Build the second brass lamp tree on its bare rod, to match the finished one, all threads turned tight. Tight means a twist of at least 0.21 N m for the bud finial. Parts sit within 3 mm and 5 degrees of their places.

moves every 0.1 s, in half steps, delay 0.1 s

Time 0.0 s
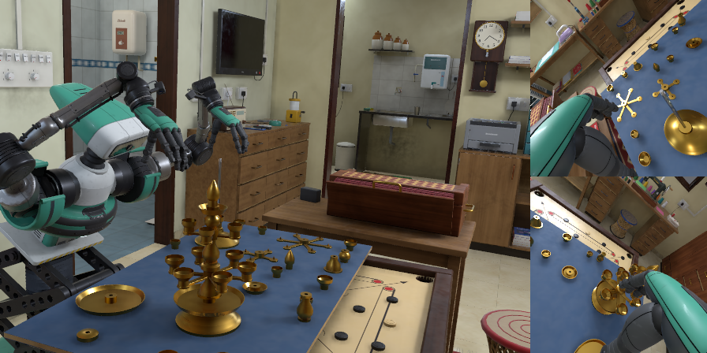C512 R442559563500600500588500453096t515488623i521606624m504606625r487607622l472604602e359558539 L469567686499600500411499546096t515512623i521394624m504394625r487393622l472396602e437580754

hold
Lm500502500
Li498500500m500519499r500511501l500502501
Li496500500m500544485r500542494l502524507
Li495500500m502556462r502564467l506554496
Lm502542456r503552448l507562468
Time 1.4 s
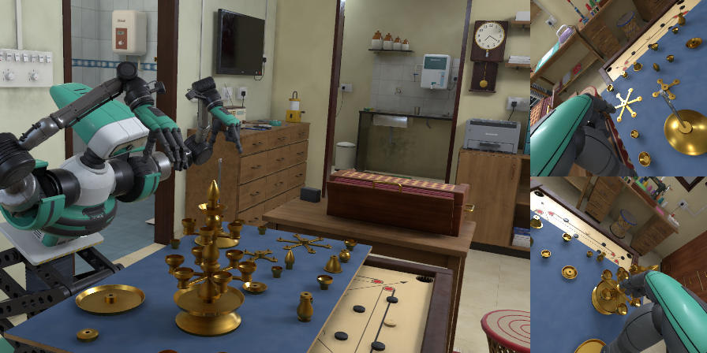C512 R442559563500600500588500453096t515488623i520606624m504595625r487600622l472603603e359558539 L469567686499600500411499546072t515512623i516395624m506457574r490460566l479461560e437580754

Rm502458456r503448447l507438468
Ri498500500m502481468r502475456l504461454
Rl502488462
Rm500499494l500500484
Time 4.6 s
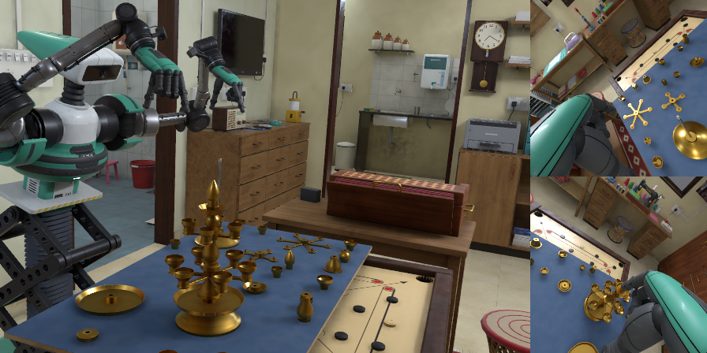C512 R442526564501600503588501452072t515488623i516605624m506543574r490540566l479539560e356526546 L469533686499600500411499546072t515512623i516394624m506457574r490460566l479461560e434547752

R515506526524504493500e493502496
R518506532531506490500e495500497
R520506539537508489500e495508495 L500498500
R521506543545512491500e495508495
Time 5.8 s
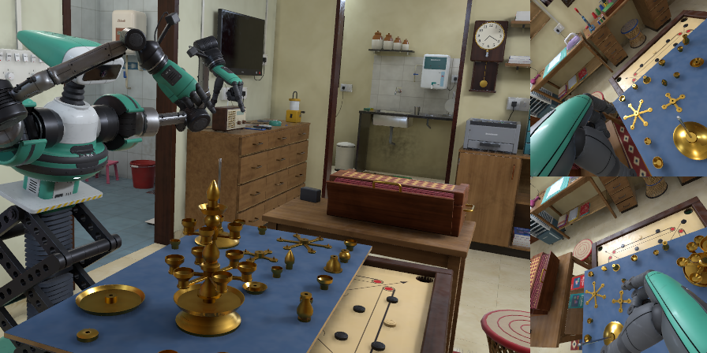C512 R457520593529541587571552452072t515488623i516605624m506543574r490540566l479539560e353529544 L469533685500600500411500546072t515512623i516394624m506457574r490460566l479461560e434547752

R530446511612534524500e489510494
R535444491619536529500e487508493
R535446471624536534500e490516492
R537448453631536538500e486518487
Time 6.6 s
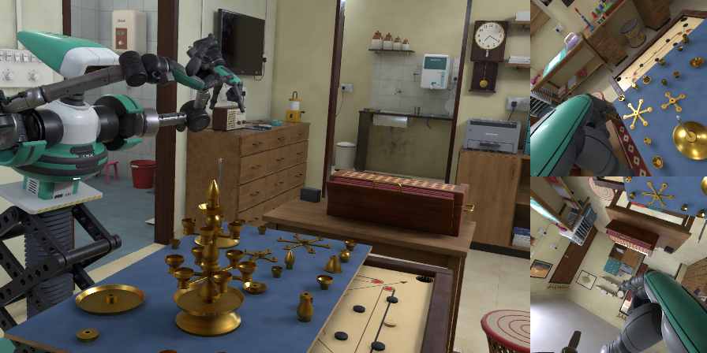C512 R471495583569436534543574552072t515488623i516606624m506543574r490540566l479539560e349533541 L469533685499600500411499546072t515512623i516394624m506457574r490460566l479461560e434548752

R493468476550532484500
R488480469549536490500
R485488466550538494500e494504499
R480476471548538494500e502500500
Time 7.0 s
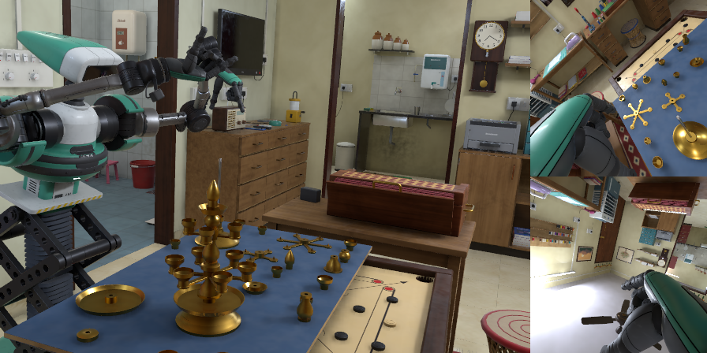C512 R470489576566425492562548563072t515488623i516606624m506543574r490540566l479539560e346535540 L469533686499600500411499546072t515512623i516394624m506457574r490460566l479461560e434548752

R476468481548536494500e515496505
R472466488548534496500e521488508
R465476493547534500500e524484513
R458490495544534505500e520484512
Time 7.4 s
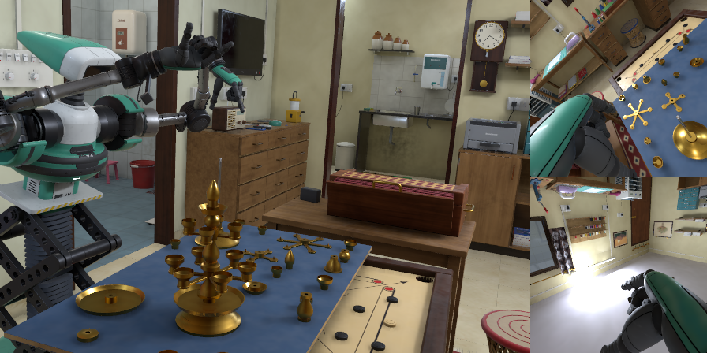C512 R465484570557433452578525558072t515488623i516606624m506543574r490540566l479539560e348534540 L469533686499600500411499546072t515512623i516394624m506457574r490460566l479461560e434548752

R454506496541534509500e522484513
R451518498540534513500e525484516
R451530492548532516500e519482514
R463556472576528518500e519484514
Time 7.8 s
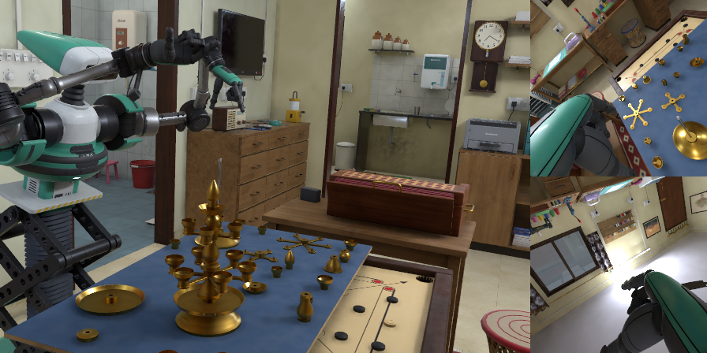C512 R455487568546455424588516544072t515488623i516606624m506543574r490540566l479539560e352530543 L469533685500600500411499546072t515512623i516394624m506457574r490460566l479461560e434547752

R482574449600524511500e514488511
R497574444610524503500e510490508
R497572454607524498500e507494506
R494564470601526497500e503492505
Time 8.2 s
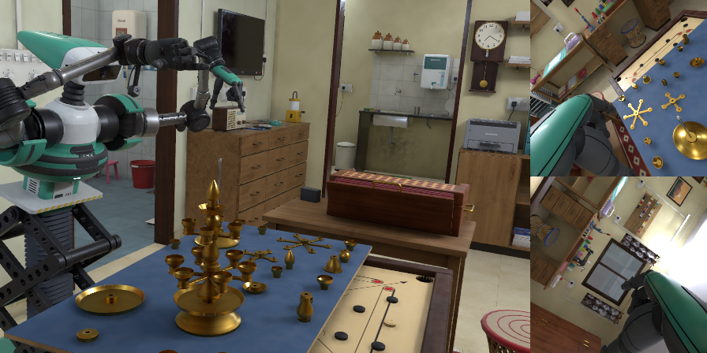C512 R451504558533517407594495533072t515488623i516606624m506543574r490540566l479539560e355528545 L469533686500600500411499546072t515512623i516394624m506457574r490460566l479461560e434547752

R490558481595530496500e503492505
R488548491587532496500e507494506
R486540499580532499500e505498503
R485534503572532499500e502496502
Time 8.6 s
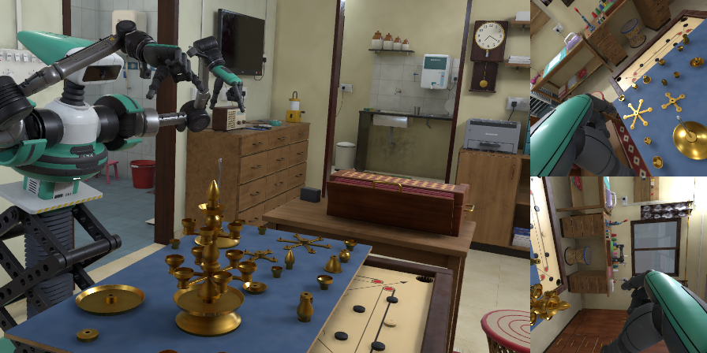C512 R449517555517571432598479504072t515488623i516606624m506543574r490540566l479539560e355527545 L469533686500600500411500546072t515512623i516394624m506457574r490460566l479461560e434548752

R484528507565532502500e500496502
R484522509559530502500e503498503
R487514512553528503500e502498502
R488510510544526503500e503498503
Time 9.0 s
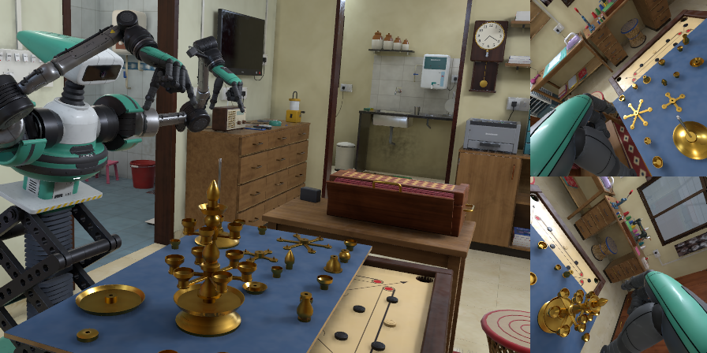C512 R445524558506594467595485474072t515488623i516606624m506543574r490540566l479539560e356527546 L469533686499600500411499546072t515512623i516394624m506457574r490460566l479461560e434547752

R488506510538522502500e502494502
R488506510532518503500
R490502508526516503500
R494502507520512504500
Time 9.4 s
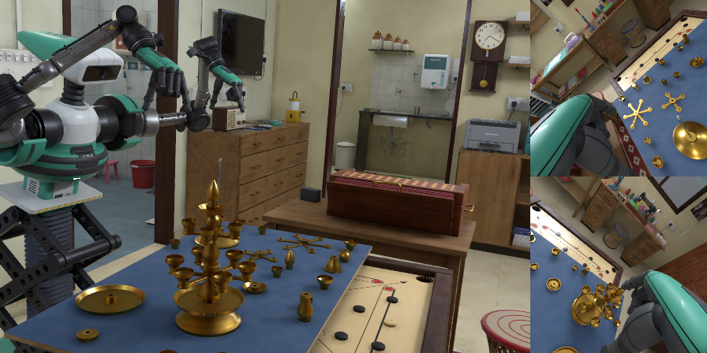C512 R442526561501600492590495458072t515488623i516606624m506543574r490540566l479539560e356526546 L469533686500600500411499546072t515512623i516394624m506457574r490460566l479461560e434548752

R497502505514508503500
R497500503508504502500
hold
hold
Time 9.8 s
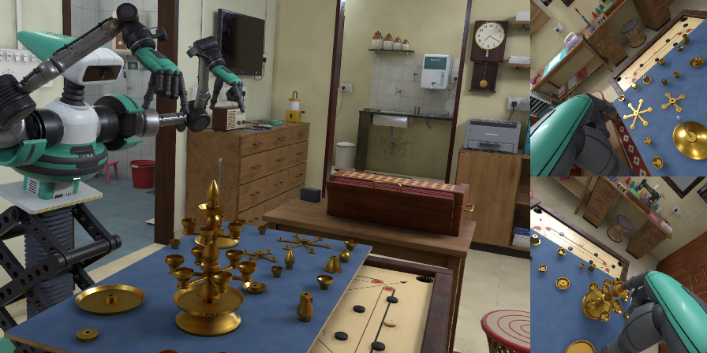C512 R442526563499600501588501453072t515488623i516606624m506543574r490540566l479539560e357527546 L469533686499600500411499546072t515512623i516394624m506457574r490460566l479461560e434548752

hold
R494526491t500505501i500495501
R486556481500498498500t500511501i500489501e463530472
R476584468504494499500t500511501i500489501
R471596463509486498500t500513500i500488500
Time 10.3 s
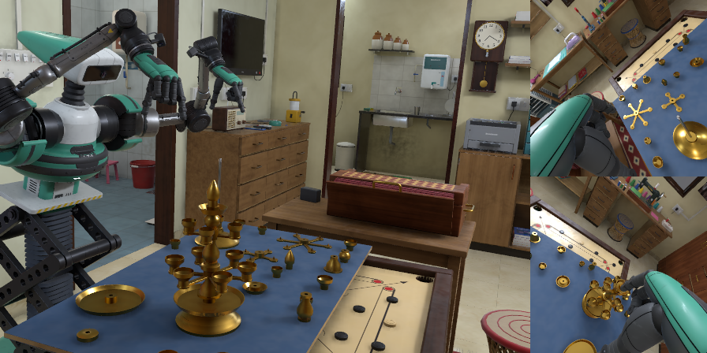C512 R441531561499600500588501453063t515493624i516600625m506543574r490540566l479539560e354529544 L469533686499600500411499546072t515512623i516394624m506457574r490460566l479461560e434548752

R472606459513482499500t500512500i500487500
R472606459513478497500t500513500i500487500
R471608461515476497500t500513500i500488500
R471608461515474497500t500508500r500500499
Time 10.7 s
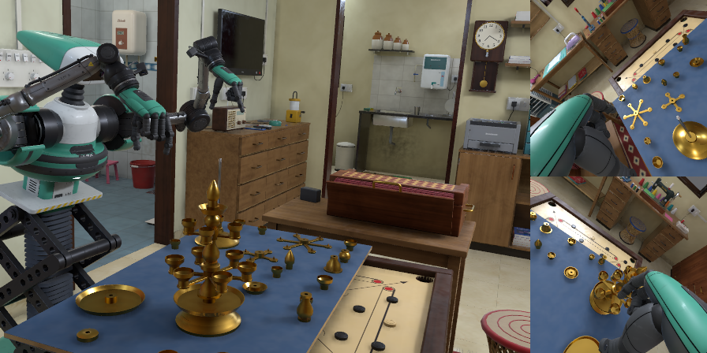C512 R435552553501600507593502464040t515508624i516583625m506543574r490540566l479539560e340542536 L469533685499600500411499546072t515512623i516394624m506457574r490460566l479461560e434547752

R471608461515474497500t500499500i500499500r500500499e426540493
R473608462515474497500t500502500i500498500r501500500e431532498
R473608464517474497500t500504500i500495500r501500500
R473610464517474497500t501517497i501483497m500500497r500501498l500500498
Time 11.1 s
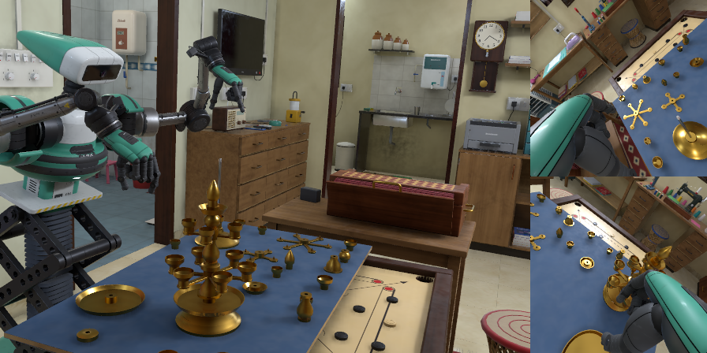C512 R429574546500598517598503482032t515514624i516578625m506543574r490540566l479539560e325552534 L469533686499600500411500546072t515512623i516394624m506457574r490460566l479461560e434547752

R473610464515474497500t500502500i499500500m501500500r499500500l501500500
R473610464515474495500m500500501
R474610466513476495500l500500501
R474610468513480497500
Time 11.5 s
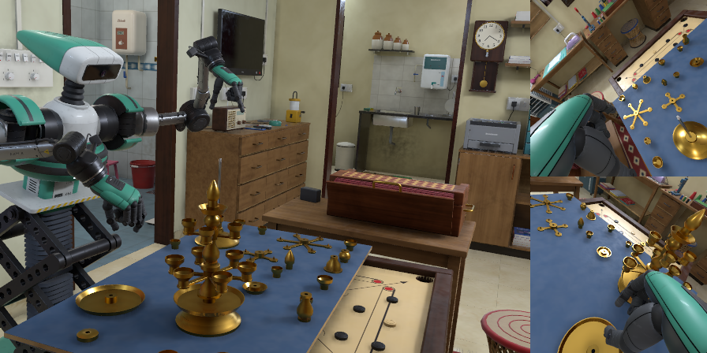C512 R424597539498596528600502501022t515521624i515572625m507543573r490540565l479539559e318558535 L469533686499600500411499546072t515512623i516394624m506457574r490460566l479461560e434547752

R477602475509482498500i500501500
R482590480507486497500e508520502
R488570489504492499500
R491552496502496500500
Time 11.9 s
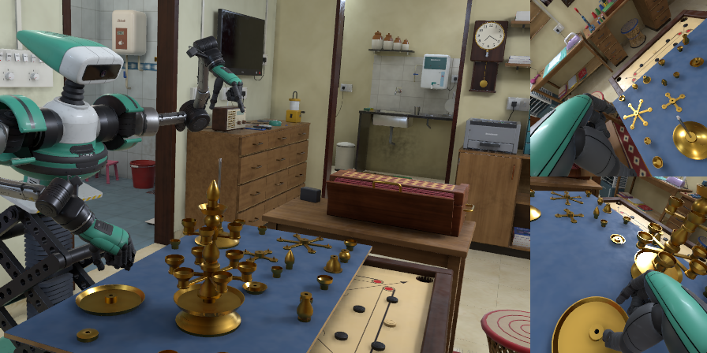C512 R419618534495594534599500514026t515518624i515576625m506543574r490540566l478539560e318563536 L469533685500600500411500546072t515512623i516394624m506457574r490460566l479461560e434547752

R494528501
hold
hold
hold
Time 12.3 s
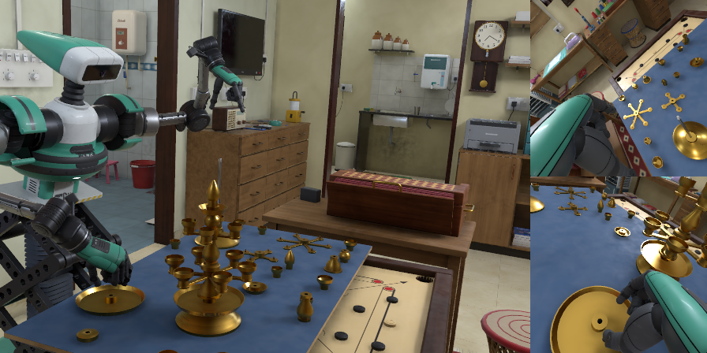C512 R417625534495593535599500516026t515518624i515576625m506543574r490540566l478539560e319565536 L469533686500600500411500546072t515512623i516394624m506457574r490460566l479461560e434547752

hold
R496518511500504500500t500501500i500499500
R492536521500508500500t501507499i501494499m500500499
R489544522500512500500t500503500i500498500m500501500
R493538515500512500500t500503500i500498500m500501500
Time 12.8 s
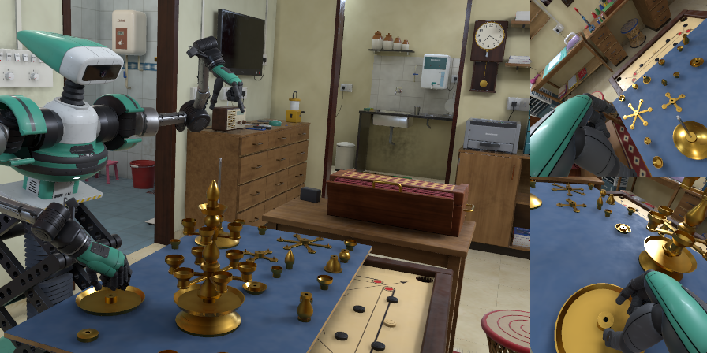C512 R417629536496593535599500512022t516521624i515573625m506543574r490540566l478539560e318565536 L469533686499600500411499546072t515512623i516394624m506457574r490460566l479461560e434547752

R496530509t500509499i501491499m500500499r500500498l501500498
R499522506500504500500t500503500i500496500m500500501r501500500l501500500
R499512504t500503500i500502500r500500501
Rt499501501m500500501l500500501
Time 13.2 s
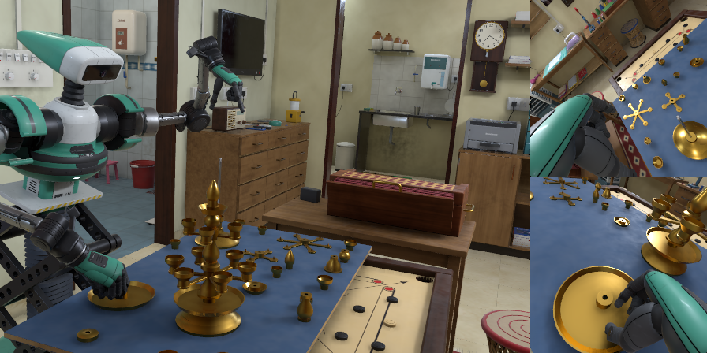C512 R416635538497593535600500507014t516527624i516568625m506544574r490540565l479539559e316566536 L469533686499600500411499546072t515512623i516394624m506457574r490460566l479461560e434547752

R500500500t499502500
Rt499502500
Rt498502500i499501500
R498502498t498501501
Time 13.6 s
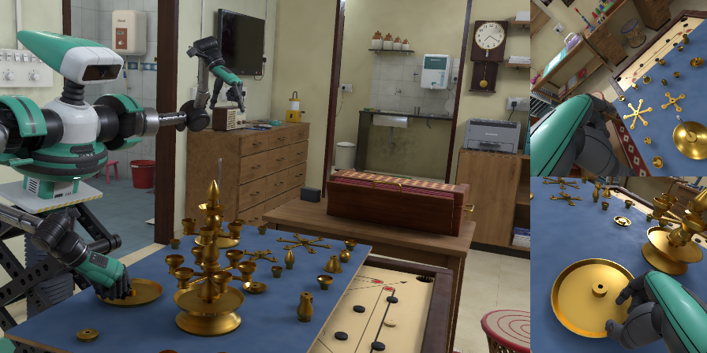C512 R416635538498593535600500507012t517532623i516574625m506544574r490540566l479539560e316566537 L469533686500600500411500546072t515512623i516394624m506457574r490460566l479461560e434547752

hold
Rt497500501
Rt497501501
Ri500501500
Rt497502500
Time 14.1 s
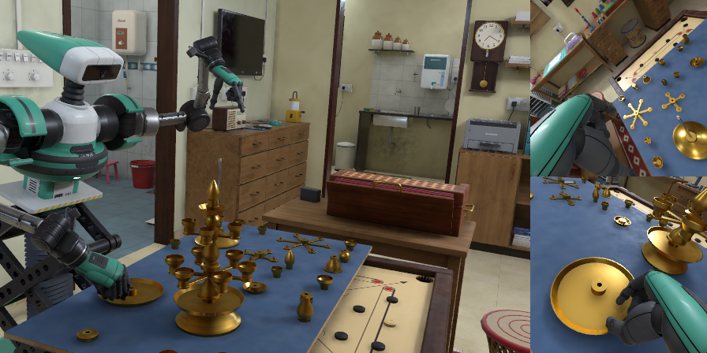C512 R416635538498593535600500507007t518536624i515574625m506544574r490540566l479539560e316566537 L469533686499600500411499546072t515512623i516394624m506457574r490460566l479461560e434547752

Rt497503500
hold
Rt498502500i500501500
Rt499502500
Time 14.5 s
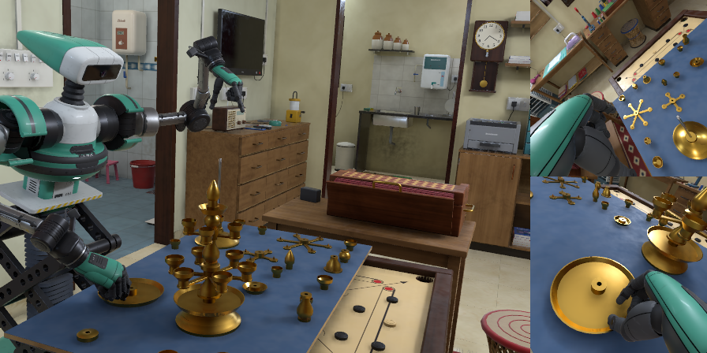C512 R416635538498594535600500507004t516540624i515575625m506544574r490540566l479539560e316566537 L469533686499600500411499546072t515512623i516394624m506457574r490460566l479461560e434547752

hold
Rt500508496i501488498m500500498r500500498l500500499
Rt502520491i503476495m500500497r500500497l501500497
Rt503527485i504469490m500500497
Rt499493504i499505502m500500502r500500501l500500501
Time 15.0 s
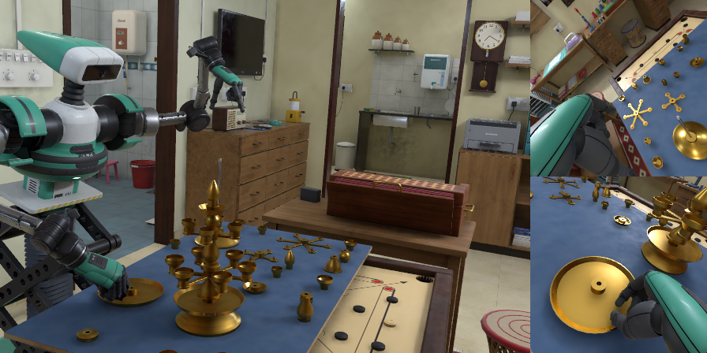C512 R416636538498594535600500507000t516550621i516565623m506544573r490540565l478539558e316566537 L469533686500600500411499546072t515512623i516394624m506457574r490460566l479461560e434547752

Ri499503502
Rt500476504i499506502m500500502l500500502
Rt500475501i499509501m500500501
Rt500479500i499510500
